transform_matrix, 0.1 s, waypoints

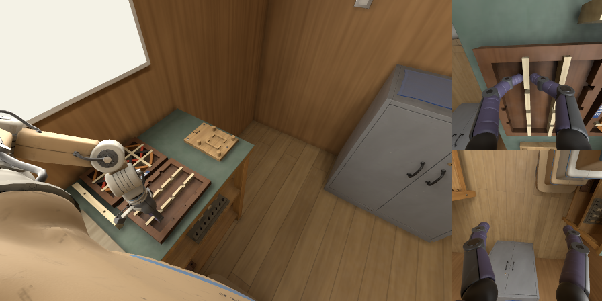R 263 -374 343, 0 0 -100, 0 100 0, 126, tips 0 -74 146, 0 74 147. L 197 399 26, 5 -3 -100, 4 100 -3, 10, tips 0 13 145, 0 -14 146. Base. Head 31 49. Camera 81 41 692, 56 34 -75, 52 -85 0
right matrix: -1.000 0.000 -0.002 0.263 0.000 1.000 0.001 -0.374 0.002 0.001 -1.000 0.343; gripper: 0.126; thumb: 0.000 -0.074 0.146; index: 0.000 0.074 0.147
left matrix: -0.998 0.040 0.049 0.197 0.039 0.999 -0.030 0.399 -0.050 -0.028 -0.998 0.026; gripper: 0.010; thumb: 0.000 0.013 0.145; index: 0.000 -0.014 0.146
base: 0.000 0.000 0.000
head: 0.549 0.851

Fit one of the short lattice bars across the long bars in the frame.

right matrix: -1.000 0.000 0.000 0.263 0.000 1.000 0.001 -0.374 0.000 0.001 -1.000 0.344
left matrix: -0.998 0.036 0.054 0.197 0.034 0.999 -0.042 0.400 -0.056 -0.040 -0.998 0.036; gripper: 0.013; index: 0.000 -0.015 0.146
base: 0.000 0.000 -0.001
head: 0.538 0.851
